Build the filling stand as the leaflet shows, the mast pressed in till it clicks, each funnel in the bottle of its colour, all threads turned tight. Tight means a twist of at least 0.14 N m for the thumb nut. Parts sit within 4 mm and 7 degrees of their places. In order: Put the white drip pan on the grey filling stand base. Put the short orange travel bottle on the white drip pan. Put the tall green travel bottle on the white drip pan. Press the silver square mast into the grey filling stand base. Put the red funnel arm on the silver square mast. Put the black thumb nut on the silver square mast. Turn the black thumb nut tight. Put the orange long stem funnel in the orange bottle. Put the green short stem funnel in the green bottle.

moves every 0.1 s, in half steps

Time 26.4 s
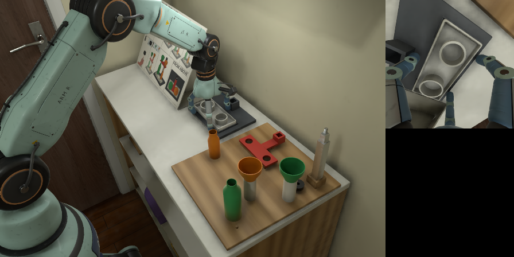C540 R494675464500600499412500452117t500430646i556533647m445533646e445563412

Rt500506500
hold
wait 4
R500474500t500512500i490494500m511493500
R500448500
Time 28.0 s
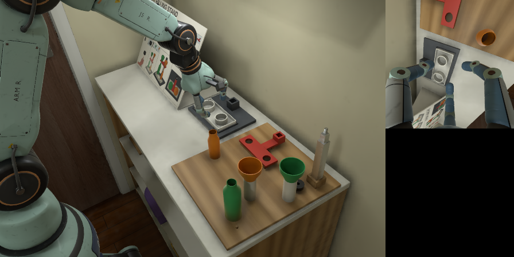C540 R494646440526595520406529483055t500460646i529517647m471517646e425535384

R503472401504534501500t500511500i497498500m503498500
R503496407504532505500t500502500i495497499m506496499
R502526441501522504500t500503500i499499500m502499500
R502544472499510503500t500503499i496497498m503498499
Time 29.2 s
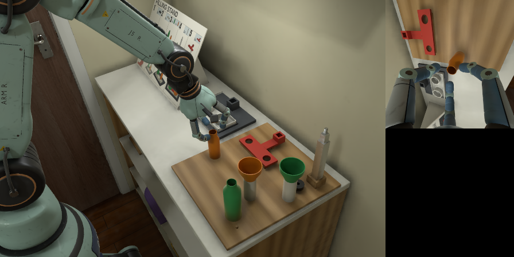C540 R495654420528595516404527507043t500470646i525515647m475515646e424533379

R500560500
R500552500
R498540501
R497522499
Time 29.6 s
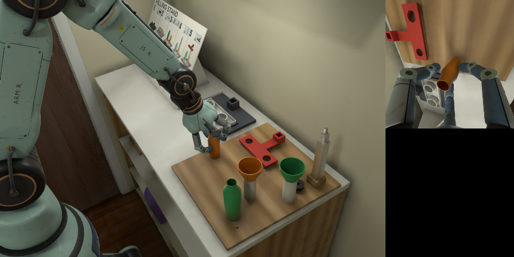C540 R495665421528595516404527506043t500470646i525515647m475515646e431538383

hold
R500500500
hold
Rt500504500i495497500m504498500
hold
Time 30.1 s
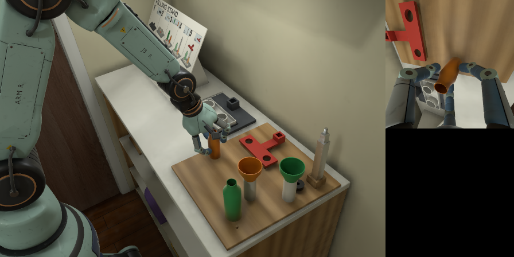C540 R495666421528595516404528506041t500471646i524514647m475514647e431538384

Rt500504500i495497500m504498500
Rt500504500i495497500m504497500
Rt500504500i495497500m504497500
Rt500501500i499499499m501500500
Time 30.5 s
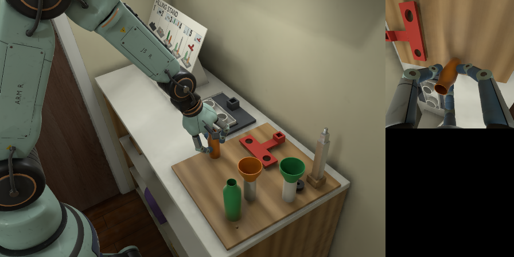C540 R495666421528595516404528506031t500475647i520512648m479512647e431538383

Rt500505498i493496496m506497497
Rt500510496i487492493m513493494
R500498500t500513494i483490491m517490491
R500482500m516491492
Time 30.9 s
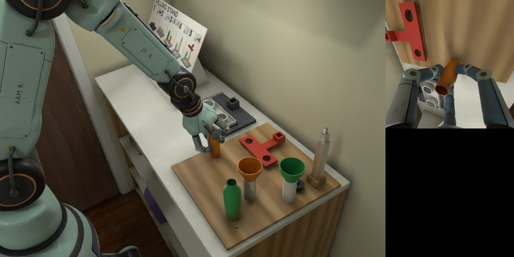C540 R495665421528595516404528506028t500477646i518511646m481511646e431538383

R501464504
R506456527500498500500t500507497i489493495m510494495
R513456555500492500500
R520468584500486500500
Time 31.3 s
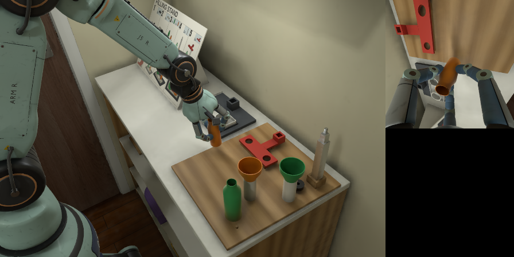C540 R496657426528594517404528504029t500477646i519511646m481511646e427536383

R523480606500484500500
R522492611500484500500t500509497i488493494m511493495
R523498606500484500500t500508498i488494495m510494496
R517506581502488499500t500509497i487493494m512493495
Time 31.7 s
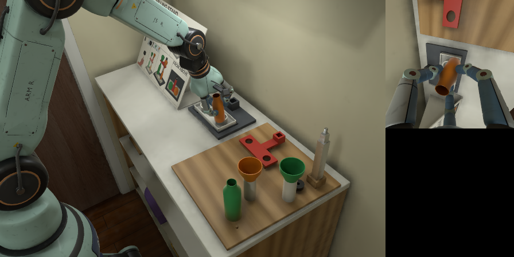C540 R501654450526595519404527492029t500477646i519511646m481511646e433542392

R510512553502492499500t500511496i485492493m514492494
R506510525t500512495i484491492m516491492
R502504508502498499500t500508497i489494495m511494495
hold
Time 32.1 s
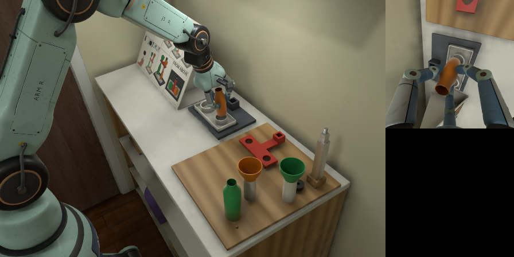C540 R502656457525595521405528488028t500477646i518511646m480511646e436545396

hold
R499506498497500505500
R501512497495500510500
R501514497497500509500
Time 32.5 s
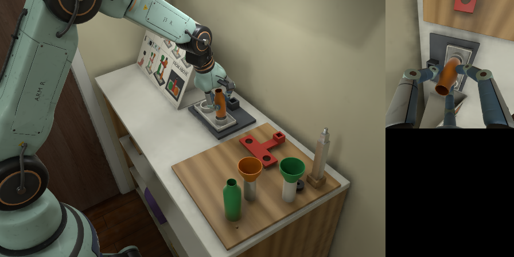C540 R502657457521596519404524488029t500477646i518511646m480511646e437546397

R500512500
R500518500498500501500
R500526500
R500526500
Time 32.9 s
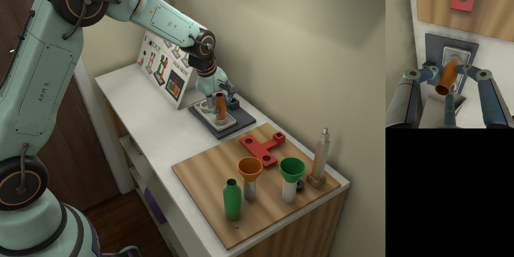C540 R502661457519596518403522488029t500477646i518511646m480511646e439549399

R500520500
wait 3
Rt500506497i492495496m508496496
Rt500502499i497498499m503498499
Rt500499500i501501500m499500500
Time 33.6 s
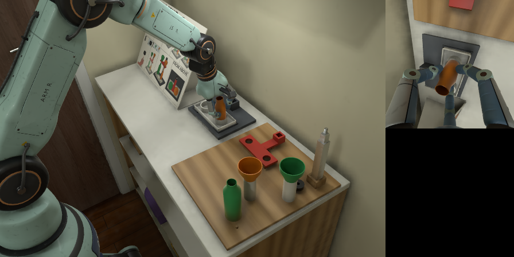C540 R502664457520596518403522488030t500476646i519511647m480511646e440550400

Rt500497500i503502500m497502500
Rt500495500i504503500m496503500
Rt500490500i510506500m491505500
Rt500493500i508504500m493504500
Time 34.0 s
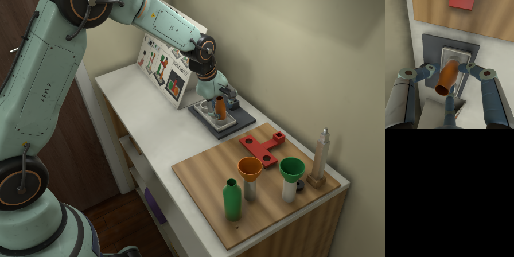C540 R502664457520596518403522488046t500468646i526515647m473515646e440550400

hold
R500496500m499501500
R500478500
R500454500
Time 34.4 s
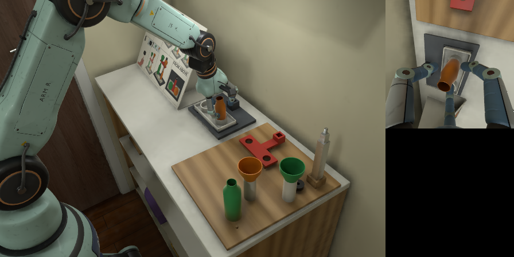C540 R502661457520596518403522488051t500466646i529517647m471517646e439549399

R500432500
R499424498500502500500
R501436483503512501500
R501458464503526503500
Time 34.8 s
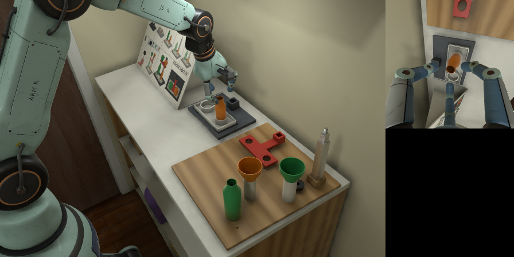C540 R502646454520596518403522495051t500466646i529517647m471517646e434543394

R502474445506540505500
R500484433506548506500
R501490429506552506500
R501494429506552506500
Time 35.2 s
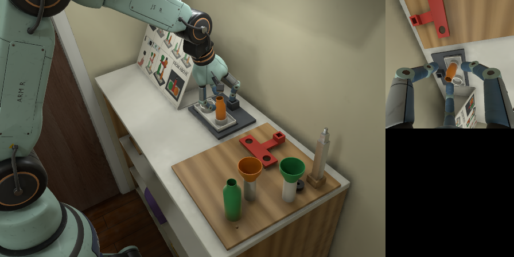C540 R502643439523596516407517532051t500466646i529517647m471517646e429538386

R501496429508552506500
R501496429508552506500
R501496429508552504500
R500496427508552504500
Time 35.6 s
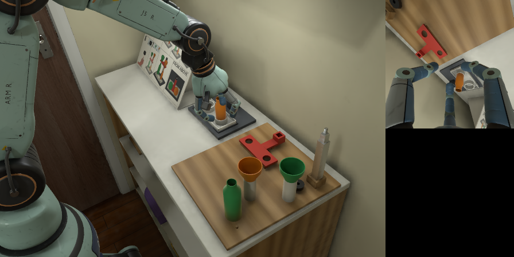C540 R503642423525596513426510567051t500466646i529517647m471517646e425534380

R500498427508552504500
R501498429508552504500
R501496429509552503500
R501496429509552501500
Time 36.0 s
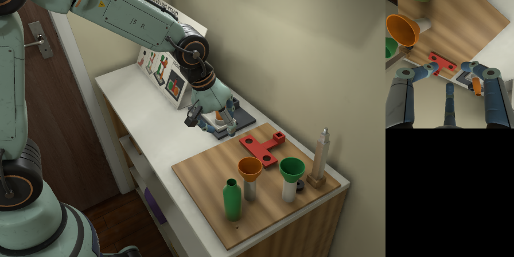C540 R503641407527596510459502591051t500466646i529517647m471517646e420532375

R501496429509552501500
R500498427509552501500
R500498427511552501500
R503496428511552501500
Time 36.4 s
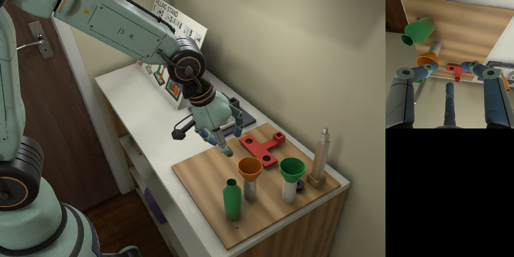C540 R503640391529595507498493600051t500466646i529517647m471517646e417530371

R500496427511552501500
R500498427511552501500
R501502429510552499500
R503504434510548499500
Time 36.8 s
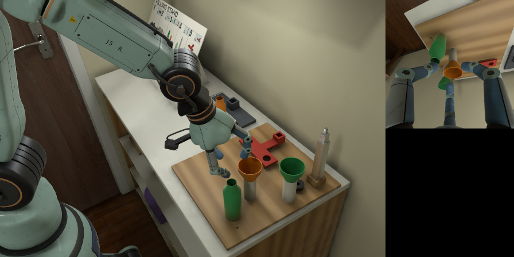C540 R503640375532595504536484592051t500466646i529517647m471517646e414529369

R500510448508538500500
R499514465504524501500
R501510483502512499500
hold
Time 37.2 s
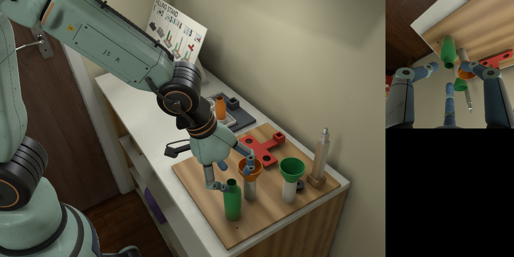C540 R504642368532595503550481584051t500466646i529517647m471517646e415529369

hold
hold
R499518498
R497540499
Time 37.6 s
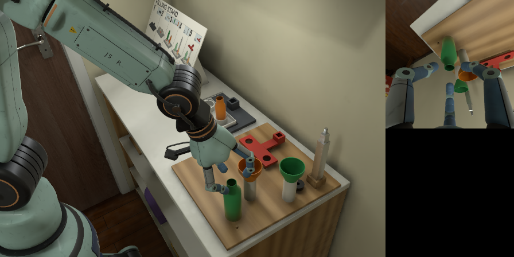C540 R503645368532595502550481584051t500466646i529517647m471517646e416529369

R499556498
R500562500
R498556501
R497542499
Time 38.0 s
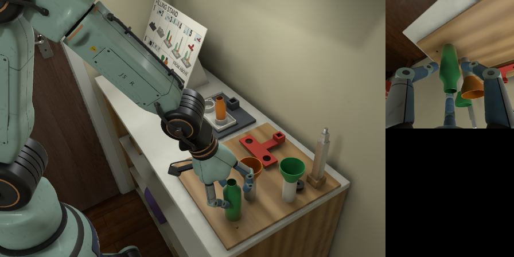C540 R503658368532595502550481584051t500466646i529517647m471517646e425533369

R499520498
R500506500
hold
hold
Rt500504500i496498500m504498500
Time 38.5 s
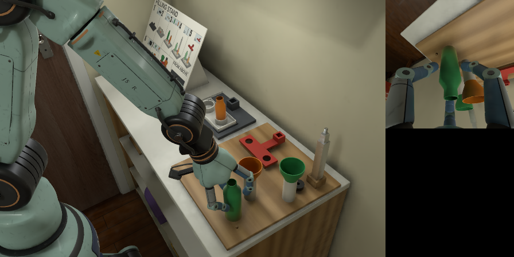C540 R503659368532595502550481584051t500466646i529517647m471517646e428533369

hold
Rt500504500i496498500m504498500
Rt500504500i496497500m504498500
Rt500504500i496497500m504498500
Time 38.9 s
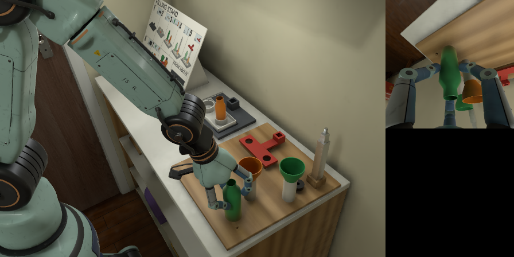C540 R503659368532595502550481584041t500472646i525514647m475515647e428533369

Rt500501500i499500500m499500500
Rt500503499i494497498m506496498
Rt500508497i487493495m512493495
R500498500t500512495i483490492m517490492
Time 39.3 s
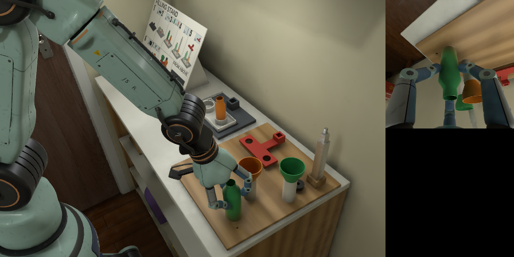C540 R503659368532595502550481584038t500472646i523514647m477513646e427533369

R500480500t500512495
R498464501497498499500m515492494
R484460509496490499500i485490493m514493494
R469466520496478501500
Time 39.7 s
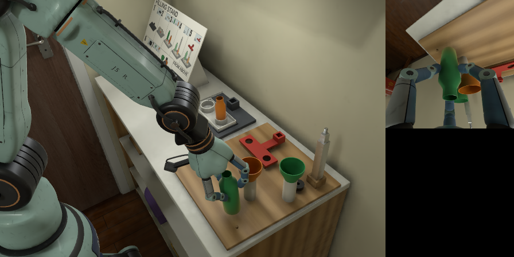C540 R501652369532595502545482587037t500473646i523513646m477513645e421531369

R456482533494466502500
R452494546494462500500
R454498575498472501500
R458496599503486501500
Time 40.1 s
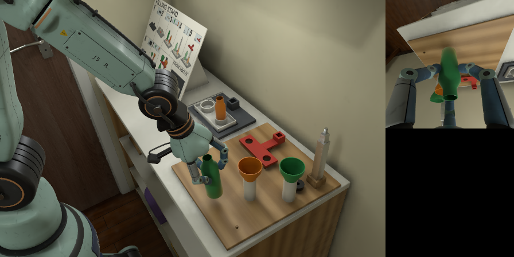C540 R491650382531595507524485596037t500473646i523513646m477513645e412529370

R459494609504494501500
R457492612506494500500
R459492609507492502500
R463492610505490503500
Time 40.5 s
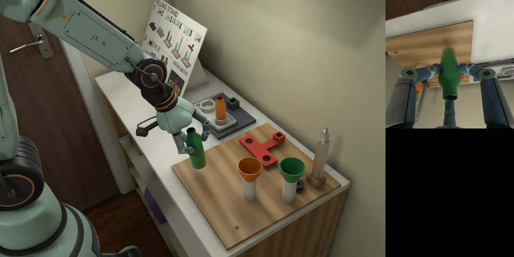C540 R482649407531595511519483597037t500473646i523513646m477513645e409528370

R472494613503486501500
R483494612503482501500
R495496613503480503500
R507498611504478501500
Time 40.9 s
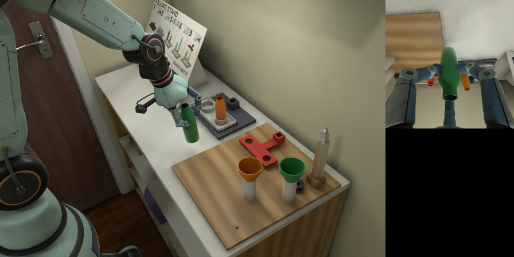C540 R479647431528595515506482598037t500473646i523513646m477513645e413530376

R520498613504478501500
R530498610503478501500i486489493
R536498608500478500500
R540498607502480499500
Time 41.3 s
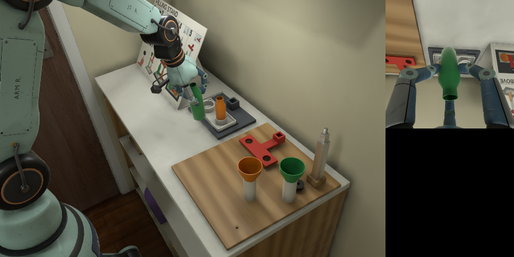C540 R485647455525595520490482598037t500473646i523513646m478513645e423535388

R536500604503480501500
R535504598502480499500
R528512575502484499500
R517516549502490499500
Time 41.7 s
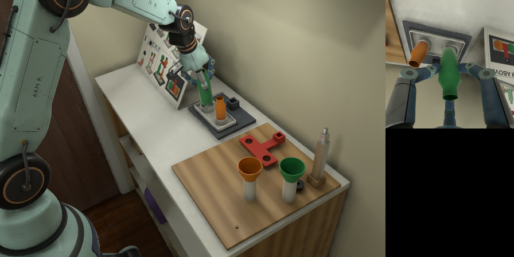C540 R491648474522595523477482596037t500473646i523512646m478513645e431544400

R510512524
hold
hold
R500498500502500499500
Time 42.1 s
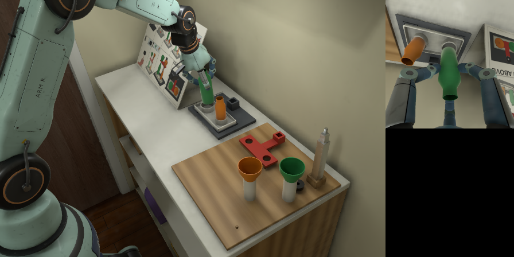C540 R492649476522595524476481595037t500473646i523512646m478513645e432546402

hold
R500502500
R501508502495500506500i485490492m513493495
R502514506491500511500
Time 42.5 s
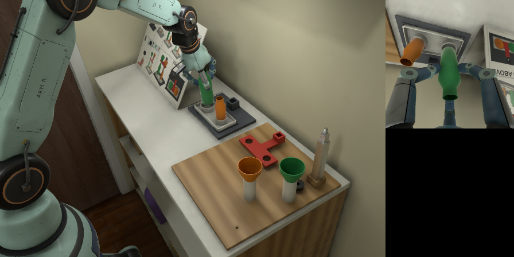C540 R492650476519596522477483596037t500473646i523512646m478513645e433547403

R502514506492500509500
R501514502
R499520498
R499528498
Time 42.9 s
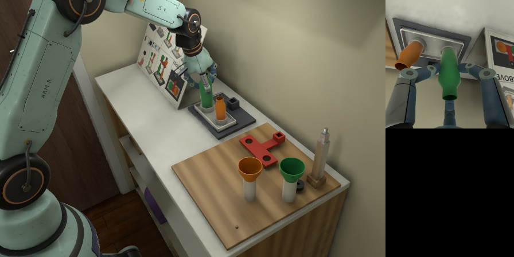C540 R492654476516597520477484596037t500473646i523512646m478513645e435550405

R500524500
R500518500
hold
R500502500
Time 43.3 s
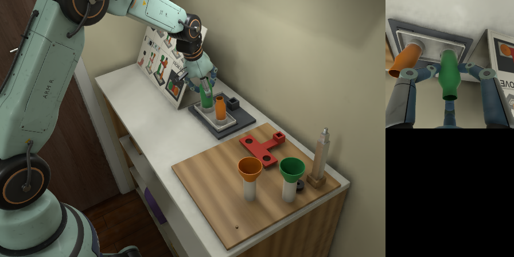C540 R492657477517597520477484596037t500472646i523513646m477513645e436551407

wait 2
Rt500506498i492495497m507496498
Rt500501500i499500500m501500500
Rt500498500i502501500m498501500
R500502500t500496500i503502500m497502500
hold
Rm498501500
Ri503501500m497501500
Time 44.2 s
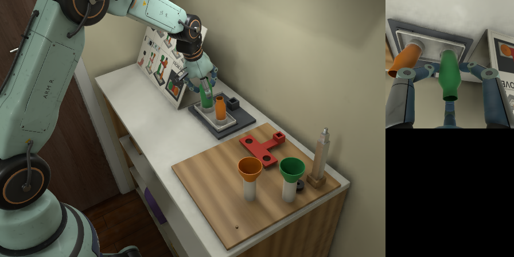C540 R492658477517597520477484596046t500468646i527515646m474515646e436551407

Rt500499500i502501500
R500486500i502501500
R500464500t500499501m499501501
R500440500m499501501
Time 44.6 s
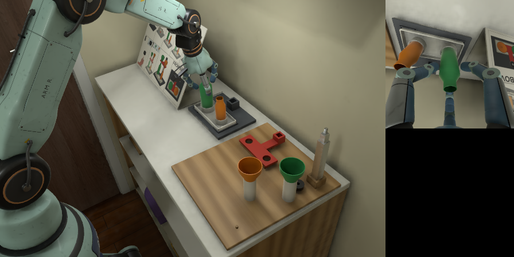C540 R492652476517597520477484596050t500467646i529516646m472516646e435550405

R501422502
R509426489498502501500
R526442469499508503500
R544462446500514506500
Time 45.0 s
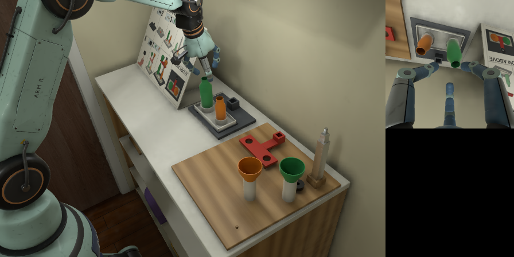C540 R496638472516597519481484597050t500467647i529516646m471517647e432545400

R560478425498520507500
R568486414498522507500
R569488412498522507500
R569490412497522509500
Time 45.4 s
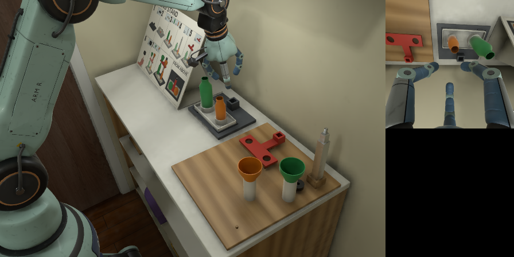C540 R510634453513598516498485599050t500467647i529516646m471517647e436544394

R569490413495522510500
R571494413496524508500
R569500413498522507500
R567504412498522507500
